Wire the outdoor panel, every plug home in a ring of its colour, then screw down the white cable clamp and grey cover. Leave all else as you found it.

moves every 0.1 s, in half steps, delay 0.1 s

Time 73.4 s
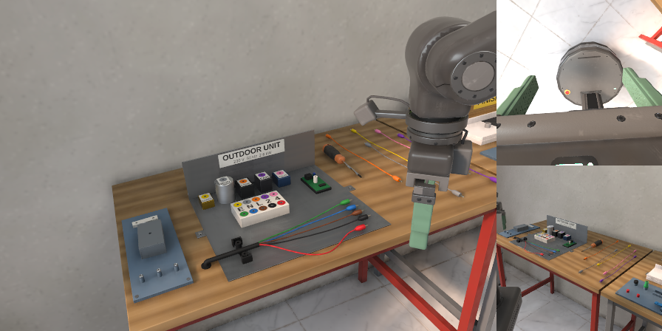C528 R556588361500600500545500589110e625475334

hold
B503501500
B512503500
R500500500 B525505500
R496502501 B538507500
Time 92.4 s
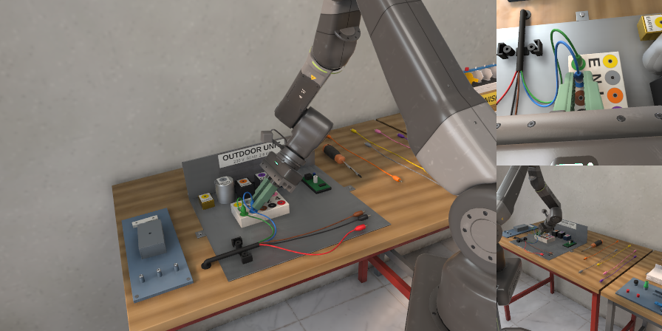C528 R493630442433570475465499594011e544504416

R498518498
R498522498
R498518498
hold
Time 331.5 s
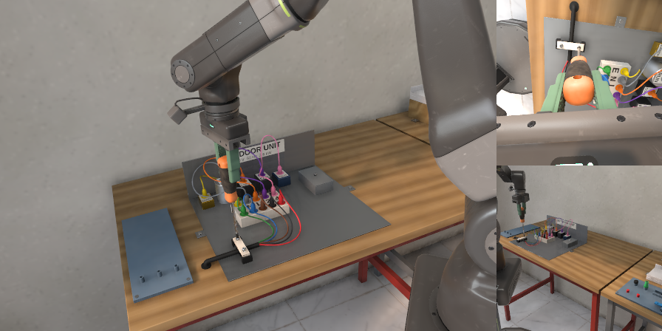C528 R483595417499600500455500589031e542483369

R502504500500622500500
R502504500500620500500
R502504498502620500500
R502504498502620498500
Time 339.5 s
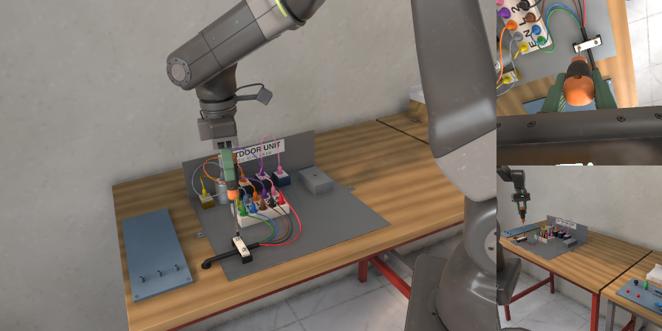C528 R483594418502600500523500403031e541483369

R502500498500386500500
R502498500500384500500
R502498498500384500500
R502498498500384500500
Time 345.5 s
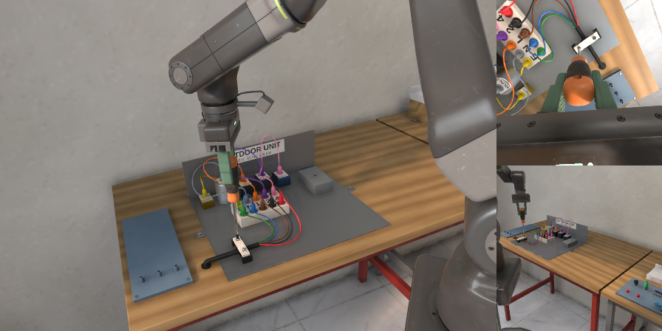C528 R483596417501600499482499402031e541483369

hold
R502494498500492500500
R502488500500474498500
R502486500500438498500
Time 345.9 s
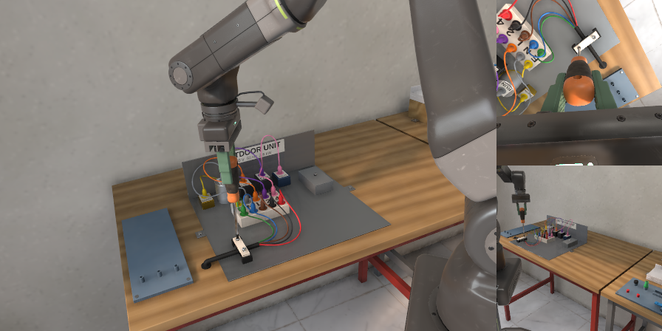C528 R483596417501600499481499402031e541483369

R500494498500404500500
R500498498500388500500
R502498498500386500500
R502498498500386500500
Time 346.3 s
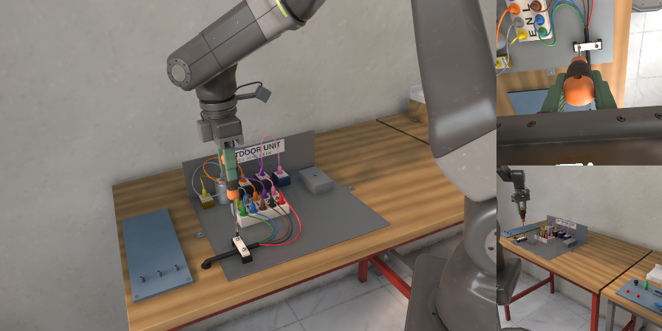C528 R483594418502600500543500410031e541483369

R502498498500384500500
R502498498500384500500
R502498500500384500500
R500498500500386500500
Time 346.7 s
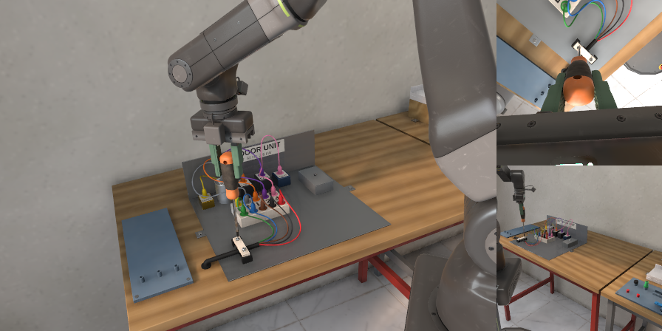C528 R483594417501600501596500473031e542482368

R500498498500386500500
R500498498500384500500
R502498498500384500500
R502498500500386500500
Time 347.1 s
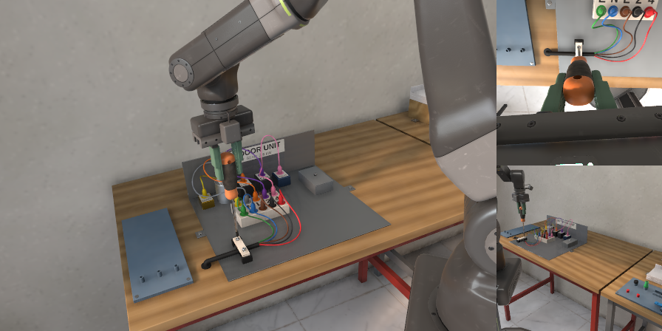C528 R483594417500600501583500555031e542482368

R502498500500386500500
R500498498500384500500
R500498498502384500500
R502498498502384500500
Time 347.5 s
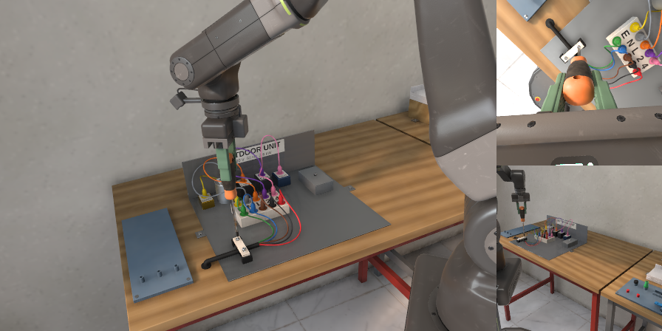C528 R483594418499600500524500597031e542482368

R502498498500384500500
R502500498500386500500
R502500498500386500500
R502508498500384500500
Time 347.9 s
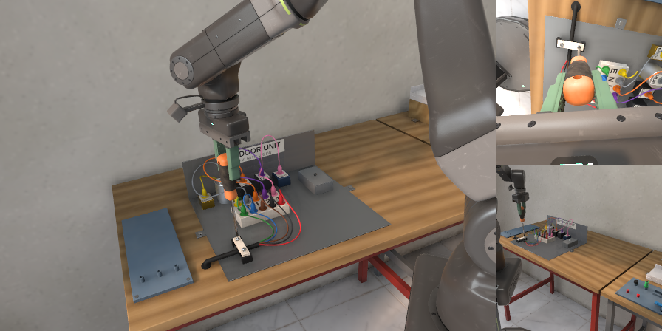C528 R483594417499600499434500575031e542482369

R502514500500392500500
R502510500502432500500
hold
R502504498500496500500
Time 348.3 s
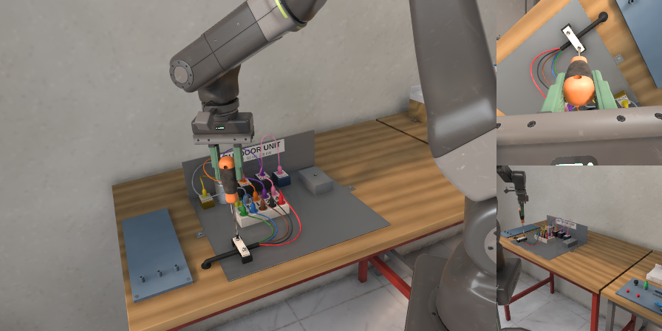C528 R483596417499600499401500514031e541483369

R500504500500500500500
hold
R502504498500510500500
R502504498502550500500
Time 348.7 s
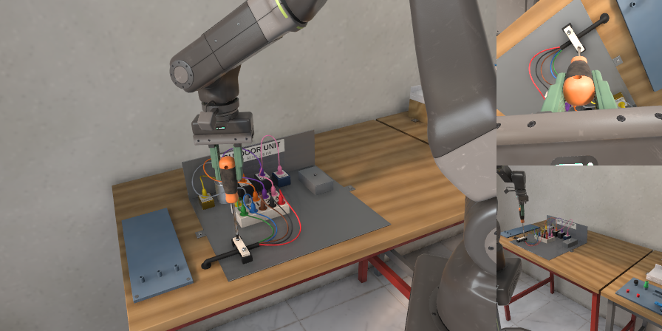C528 R483596417499600498401500511031e541483369

R502504498502592500500
R500504500500614500500
R502504500500620500500
R502504500500622500500
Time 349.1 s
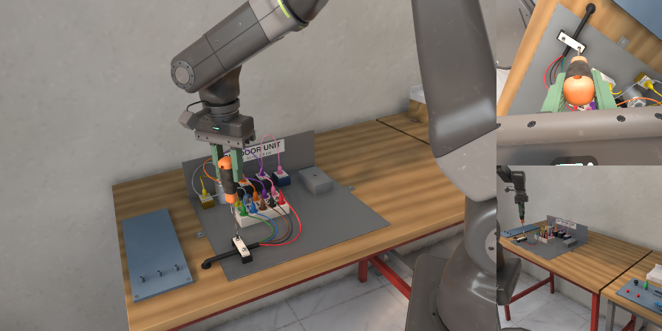C528 R483596417499600499422499562031e541483369

R502504500500620500500
R502504500500620500500
R502504500500616500500
R502504500502590498500
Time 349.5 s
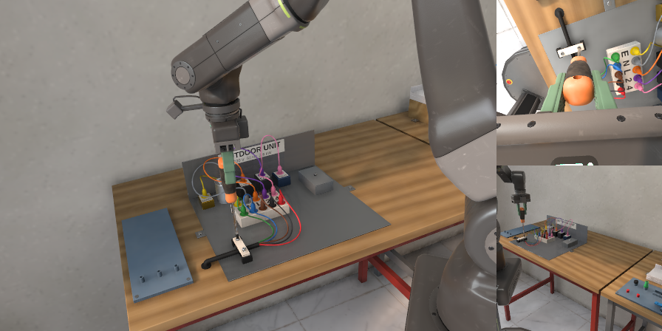C528 R483596417498600500496500600031e541483369

R502504498502562498500
R502504500500548500500
R502504500500546500500
R500498500500496500500
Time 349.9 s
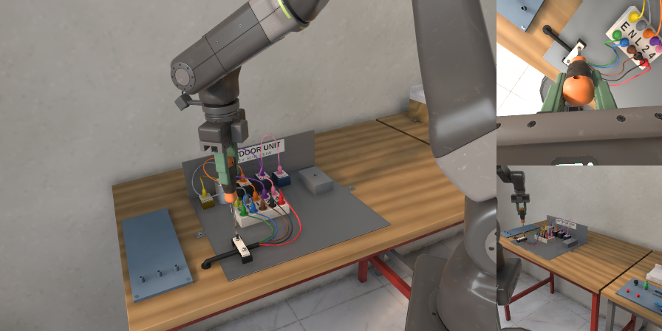C528 R483596417499600501544500590031e541483369

hold
R502498498
hold
hold
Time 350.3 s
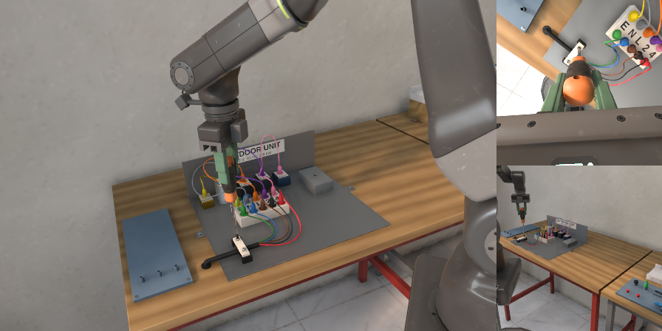C528 R483596418499600500542500591031e541483369

R502492498
R502486498500496500500
R501478496500482500500
R501476494500464500500
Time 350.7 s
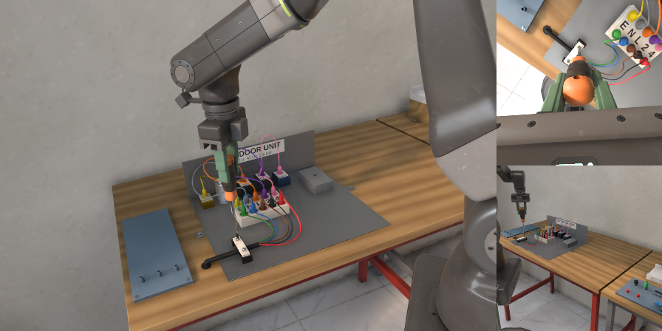C528 R483594417499600501541500591031e542482368

R504480491502440500500
R505486489502418500500
R505490487500406498500
R505492487500400498500
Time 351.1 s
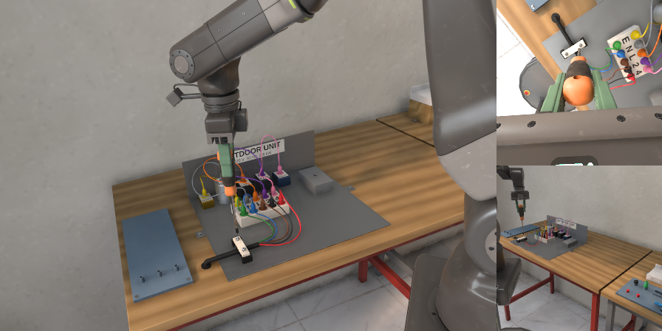C528 R484590416498600501500499600031e545481367

R503494486500398500500
R505494485500398500500
R507492485500398500500
R507492485500398500500
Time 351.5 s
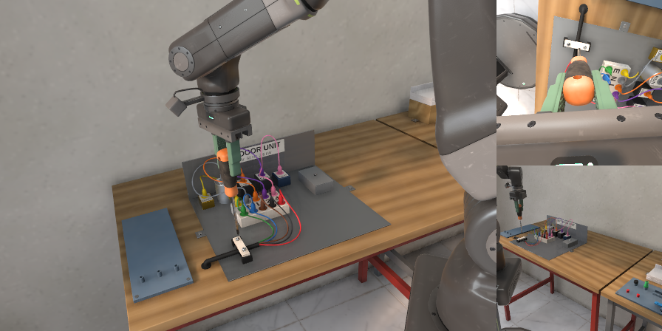C528 R484589413499600500432500573031e546480365

R507492487500396500500
R507492487500396500500
R507492487500398500500
R507494487500398500500
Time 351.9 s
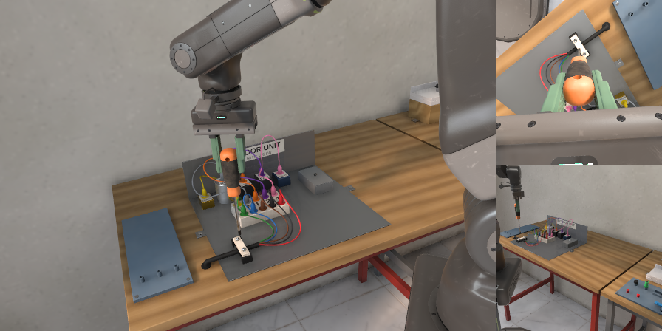C528 R485588410500600499400500506031e548479364

R507494487500402500500
R507492489498410500500
R506494493498432500500
R505496495500456502500
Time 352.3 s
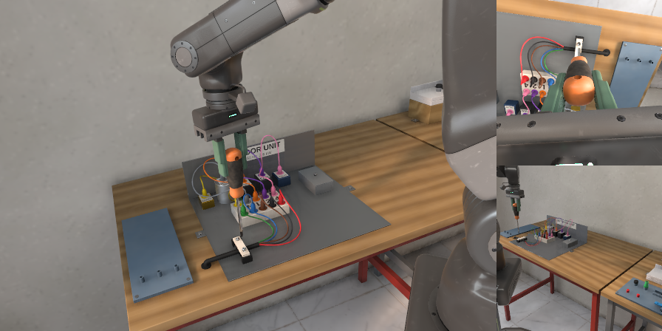C528 R487587408501600499421500439031e550479362

R503498497500478502500
R502498498500492500500
hold
hold
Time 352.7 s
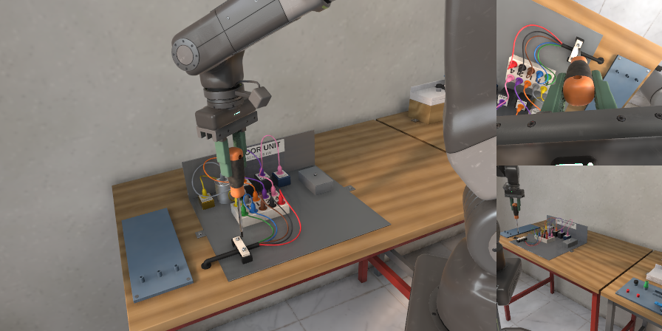C528 R487586407500600498435499424031e550479362

R502518500
R504534501502500500500
R502534500
R500524500
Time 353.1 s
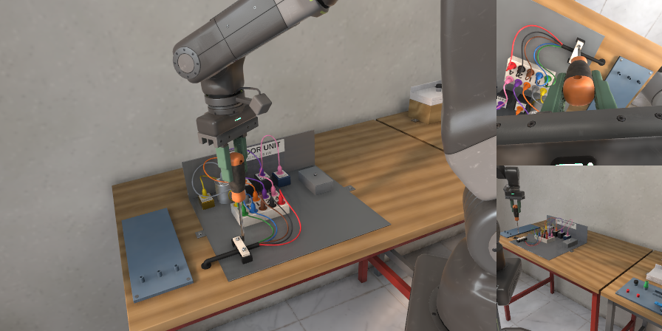C528 R487589408501600498436499424031e548479363

R502520498
R502514498
R502506500
hold
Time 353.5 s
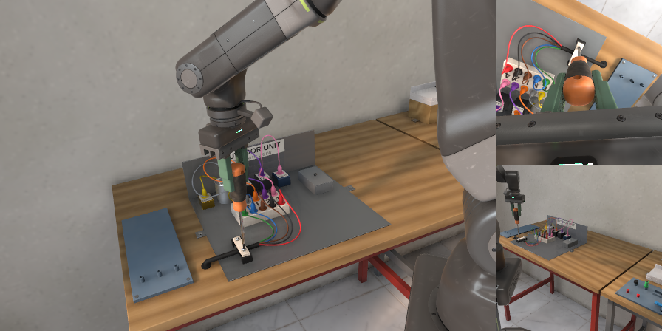C528 R487595408500600499436500423031e546480364

hold
hold
R502504500502550500500
R500504500500598500500
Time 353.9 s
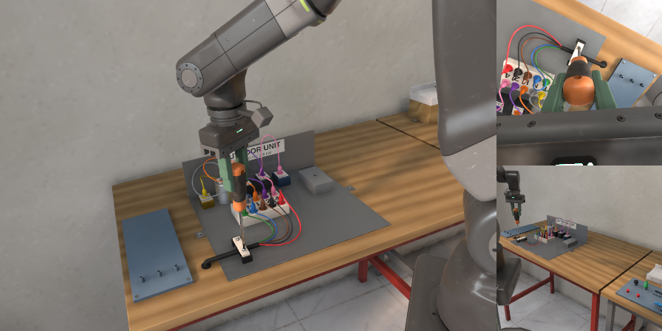C528 R487595408500600499436499423031e546480364

R500504500500618500500
R500506500500620500500
R502504500502620500500
R502502500500620500500
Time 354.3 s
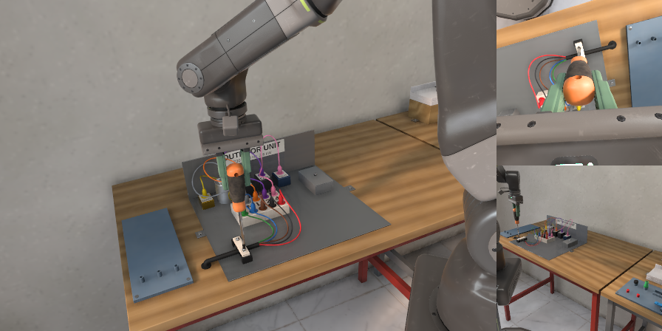C528 R487595408500600499400499492031e546480364

R502502500500620498500
R502502500500620498500
R502502500500620498500
R502502500500620498500
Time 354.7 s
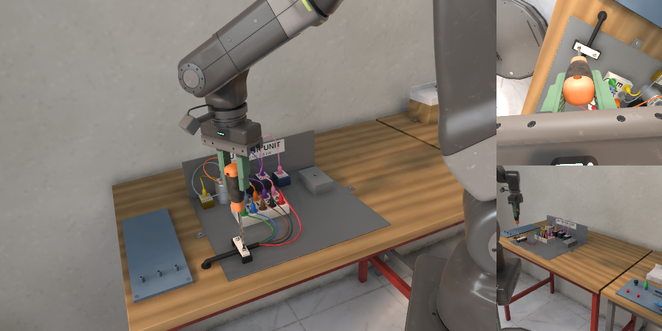C528 R487595408499600499430500571031e546480364

R502502500500620498500
R502502498500620498500
R502502498500620498500
R504502499500618500500
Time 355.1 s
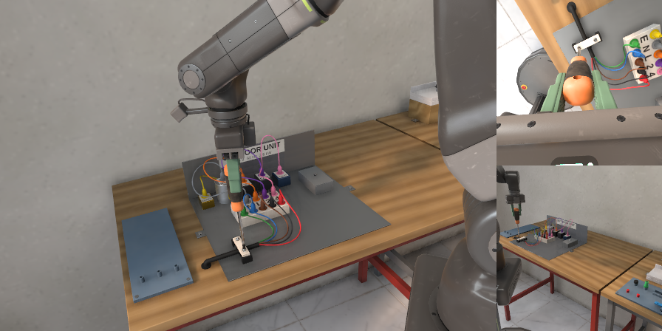C528 R487595408499600500511500599031e546480364

R504502501500618500500
R502502500500620500500
R502502500500620498500
R502502498500620498500
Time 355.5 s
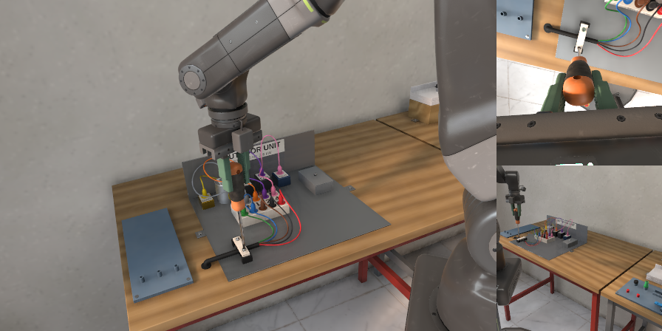C528 R487595408499600501583500556031e546480364

R502502498500620500500
R502502498500620500500
R502502498500620500500
R502502500500620500500
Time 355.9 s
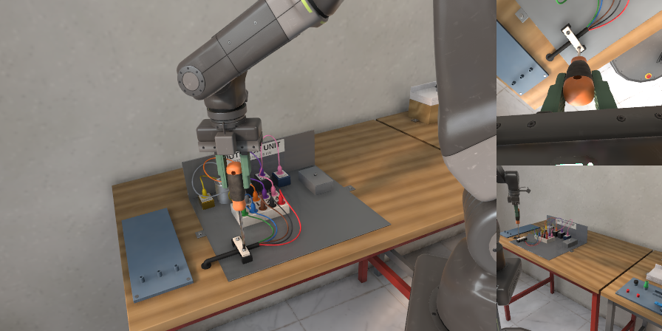C528 R487595408500600501596500471031e546480364

R502502500500620500500
R502502500500620500500
R502502498500620500500
R500502498500612500500
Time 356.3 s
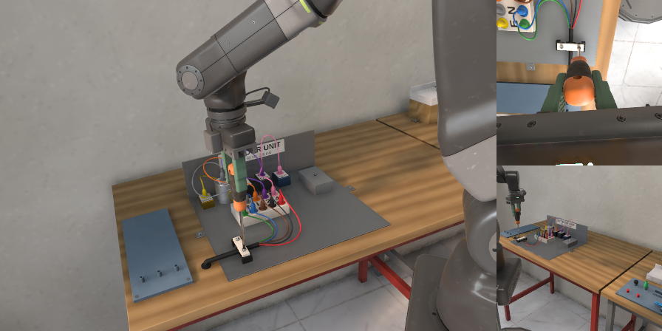C528 R487595408501600500549500413031e546480364

R500502500500572500500
hold
R502502500500506500500
hold
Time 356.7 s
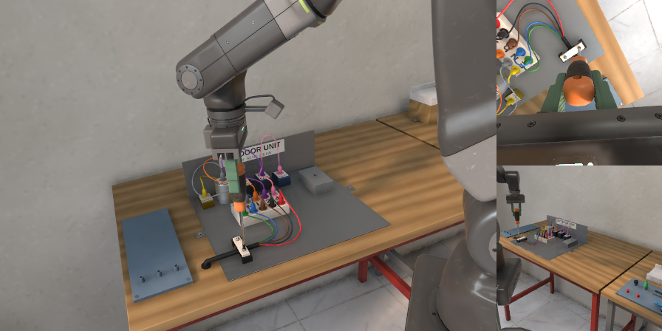C528 R487595408501600499486499401031e546480364

hold
R500494498500488500500
R500486498502470500500
R500486498502436500500
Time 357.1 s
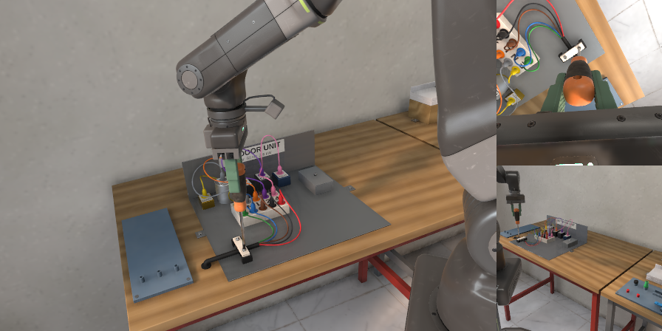C528 R487595408501600499489499401031e546480364

R502492500500404500500
R502498500500388500500
R502500500500386500500
R502498498500386498500
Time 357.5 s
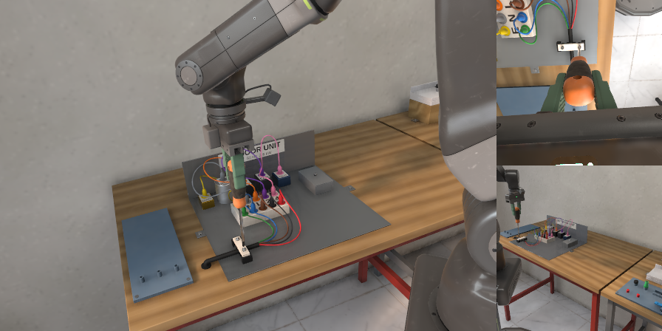C528 R487593408500600500549500413031e547480363

R502498498500384498500
R500498498500384500500
R500498500500384500500
R502498500500386500500
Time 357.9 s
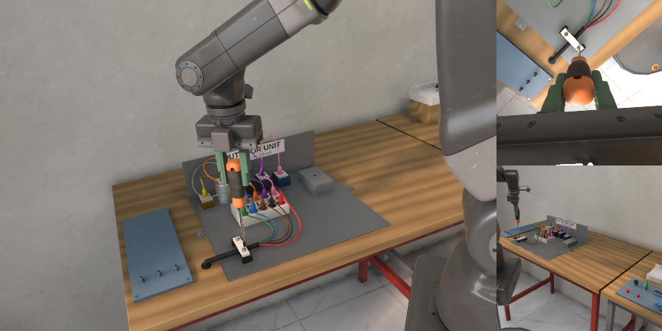C528 R487593408501600501598500480031e547480363

R502500500500386500500
R502498498500384500500
R500498498500384500500
R500498498500386500500
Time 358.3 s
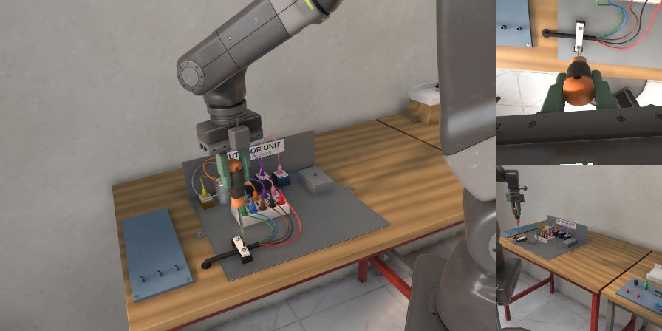C528 R487593408500600501580500560031e547480363

R502500500500386500500
R502498500500384500500
R502498498500384500500
R500498498500384500500
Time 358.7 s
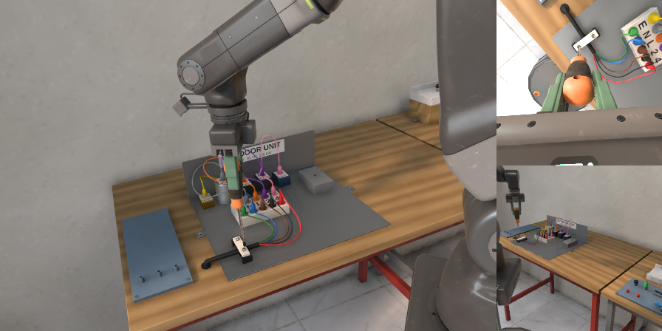C528 R487593408499600500507500600031e547480363

R502498498500386500500
R502498500502386500500
R502500500502384500500
R502508498500384500500
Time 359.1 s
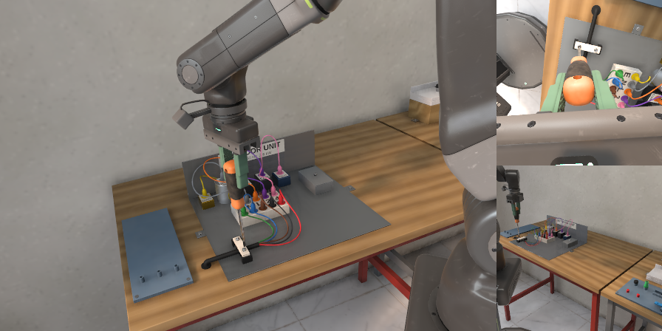C528 R487593408499600499438500578031e547480363

R500514498500392500500
R500512500500432500500
hold
hold
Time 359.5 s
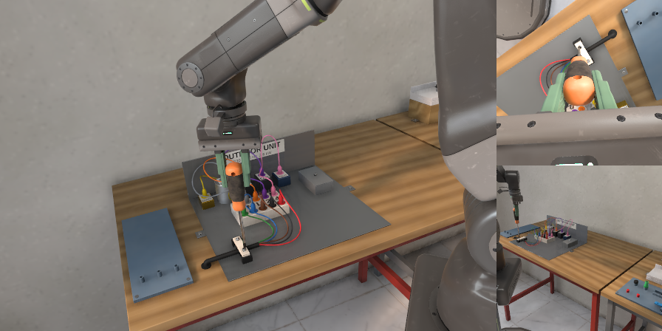C528 R487594408500600499400500507031e546480364

hold
R502508498500548502500
R502508498500596502500
R500508500500618500500
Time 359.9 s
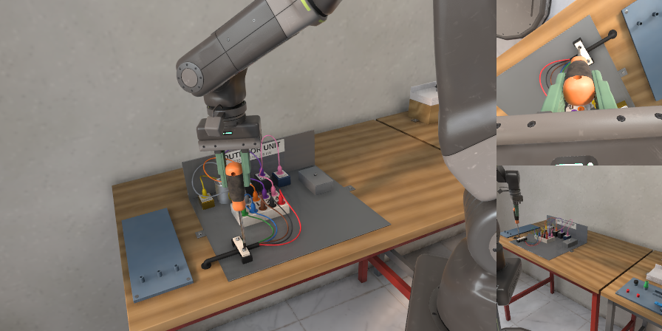C528 R487594408500600499402500518031e546480364

R500508500500620500500
R500508500500620500500
R502508500502620500500
R500508500502622500500
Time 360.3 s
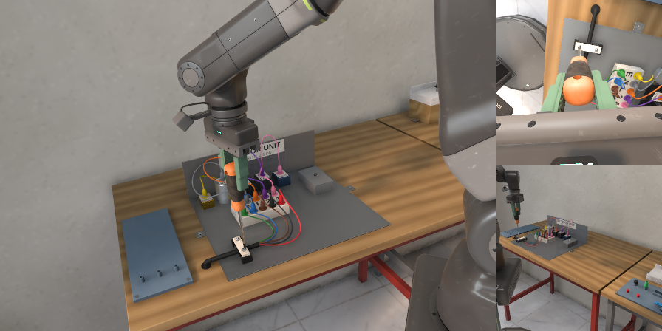C528 R487594408499600499449500586031e547480364

R502508500502622500500
R502508502502620500500
R502508502500620500500
R502508502500620498500
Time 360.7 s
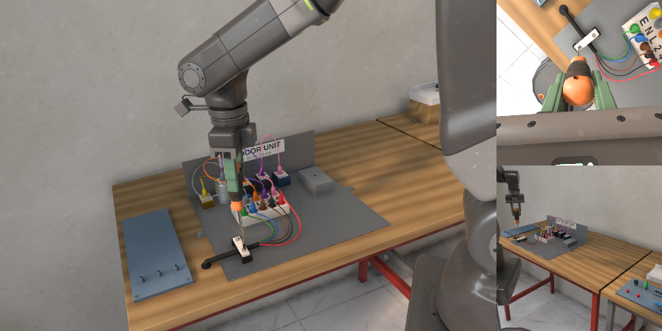C528 R487594407499600500534500594031e547480363

R502508500502620498500
R502508500502622498500
R504508501502622498500
R504508501500620498500
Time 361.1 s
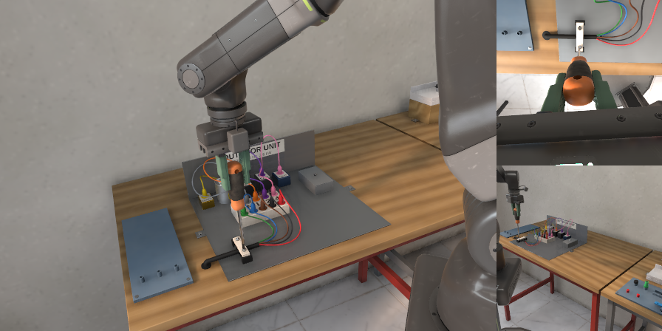C528 R487594408499600500594501534031e546480364

R504508501500620498500
R504508501500620498500
R502508498500620498500
R502508498500622498500
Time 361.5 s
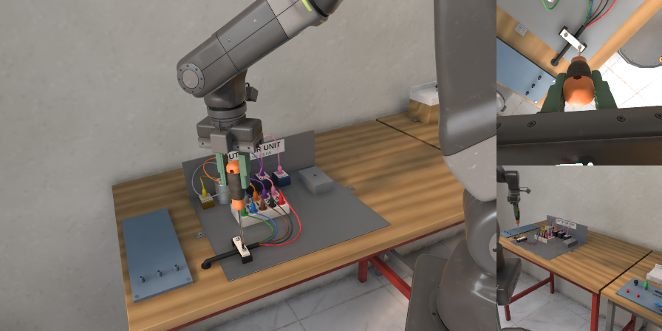C528 R487594408500600500587500451031e546480364

R502508498500622498500
R502508498498620498500
R502508498498612498500
R502508498500572500500
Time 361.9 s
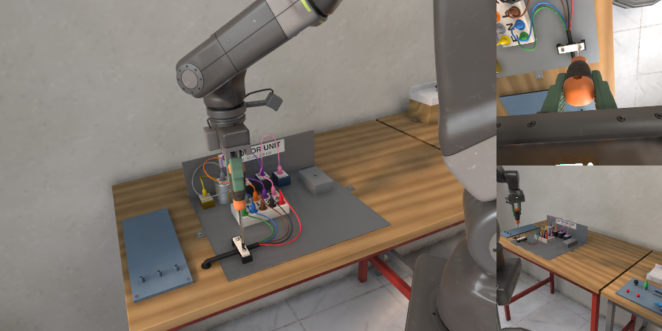C528 R487594408500600500518500402031e546480364

R504508499500530500500
R502508498
hold
R502506498500498498500
